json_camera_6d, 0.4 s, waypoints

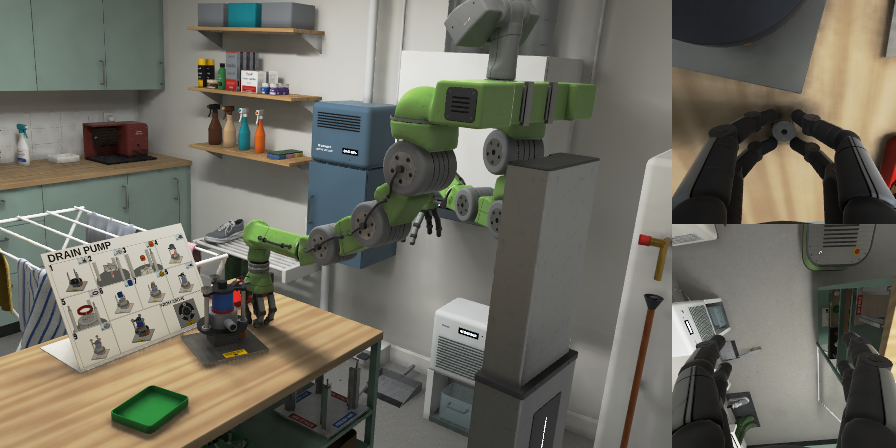R 280 38 1997, -5 96 26, -68 16 -71, 126, tips 18 -74 147, 18 74 147, -18 74 147, -18 -74 147. L -225 276 1759, -5 96 26, -68 -22 70, 14, tips 19 15 147, 18 -15 147, -18 -15 146, -18 15 147. Base. Camera 759, 5 -96 -26
{"right": {"position": [0.280, 0.038, 1.997], "rotation": [0.727, 0.214, -0.652, -0.685, 0.157, -0.712], "gripper": 0.126, "thumb": [0.018, -0.074, 0.147], "index": [0.018, 0.074, 0.147], "middle": [-0.018, 0.074, 0.147], "ring": [-0.018, -0.074, 0.147]}, "left": {"position": [-0.225, 0.276, 1.759], "rotation": [-0.733, 0.144, -0.664, -0.678, -0.223, 0.700], "gripper": 0.014, "thumb": [0.019, 0.015, 0.147], "index": [0.018, -0.015, 0.147], "middle": [-0.018, -0.015, 0.146], "ring": [-0.018, 0.015, 0.147]}, "base": [0.000, 0.000, 0.000]}

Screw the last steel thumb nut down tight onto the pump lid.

{"right": {"position": [0.280, 0.038, 1.997], "rotation": [0.727, 0.214, -0.652, -0.685, 0.157, -0.712], "gripper": 0.126, "thumb": [0.018, -0.074, 0.147], "index": [0.018, 0.074, 0.147], "middle": [-0.018, 0.074, 0.147], "ring": [-0.018, -0.074, 0.147]}, "left": {"position": [-0.225, 0.278, 1.759], "rotation": [-0.733, 0.145, -0.665, -0.679, -0.225, 0.699], "gripper": 0.014, "thumb": [0.019, 0.015, 0.147], "index": [0.018, -0.015, 0.147], "middle": [-0.018, -0.015, 0.146], "ring": [-0.018, 0.014, 0.147]}, "base": [0.000, 0.000, 0.000]}
